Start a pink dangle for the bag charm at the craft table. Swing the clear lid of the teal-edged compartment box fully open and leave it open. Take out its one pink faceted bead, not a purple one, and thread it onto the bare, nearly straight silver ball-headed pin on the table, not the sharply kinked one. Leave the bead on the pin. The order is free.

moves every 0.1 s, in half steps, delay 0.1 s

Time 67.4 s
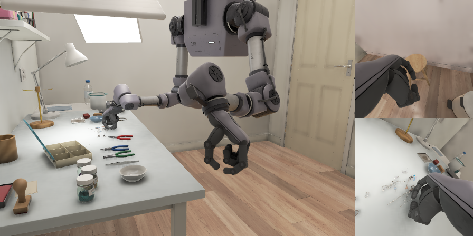C514 R413595578502600498426503567000t516535608i522557610m505544574r489540566l473537560e504552598 L524564382470593477414485550003t515467608i522440609m505457574r489460566l473462560e570539464

R511502499
R511500499
R508498499500498500500
R503496503502494501500
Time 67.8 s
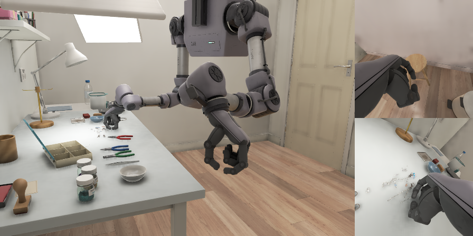C514 R415595578502600498425503566000t516535608i522557610m505544574r489540566l473537560e506552598 L524564382470593477414485550003t515467608i522440609m505457574r489460566l473462560e570539464

R499494507502486501500
R498492509500478503500
R498494509502480504500
R500496506502484501500
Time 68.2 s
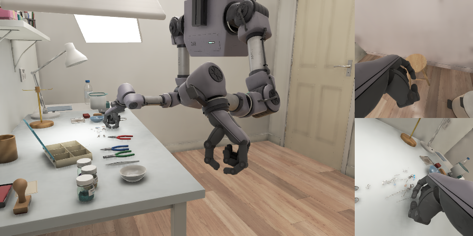C514 R415593580500600500417500556000t516535608i522557610m505544574r489540566l473537560e509551602 L524564382470593477414485550003t515467608i522440609m505457574r489460566l473462560e570539464

hold
R499498502
hold
hold
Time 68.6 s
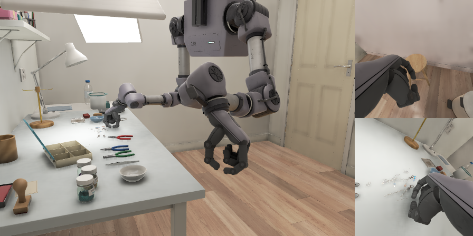C514 R415593580500600500415500553000t516535608i522557610m505544574r489540566l473537560e509551603 L524564382470593477414485550003t515467608i522440609m505457574r489460566l473462560e570539464

hold
hold
hold
hold
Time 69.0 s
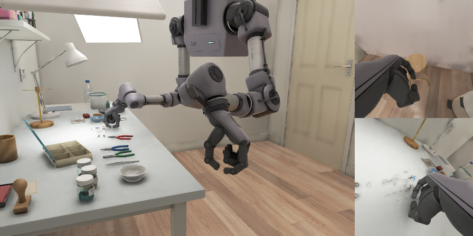C514 R415593580500600500415500553000t516535608i522557610m505544574r489540566l473537560e509551603 L524564382470593477414485550003t515467608i522440609m505457574r489460566l473462560e570539464

hold
hold
hold
hold
